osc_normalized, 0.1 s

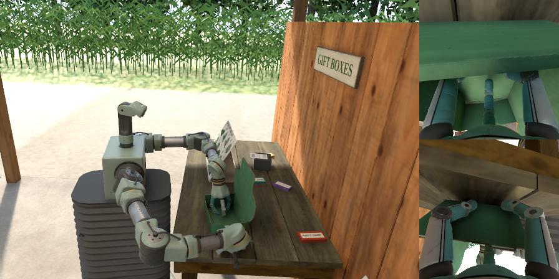R 452 -364 44, 9 70 -70, -90 36 24, 50, tips 0 -33 147, 28 17 147, -28 16 147. L 479 -116 20, 13 -21 -97, 87 49 1, 29, tips 0 23 146, 17 -12 145, -20 -12 147. Base. Camera 167 -1367 904, 17 92 -36, 99 -16 5

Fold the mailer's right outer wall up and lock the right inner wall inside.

[-0.001, 0.026, 0.046, -0.028, -0.007, -0.007, 0.30, 0.000, 0.000, 0.000, 0.000, 0.000, 0.000, 0.000, 0.000, 0.000, 0.000, 0.000, 0.000, 0.000, 0.000, 0.000, 0.24, 0.000, 0.000, 0.000, 0.000, 0.000, 0.000, 0.000, 0.000, 0.000, 0.000, 0.000, 0.000]
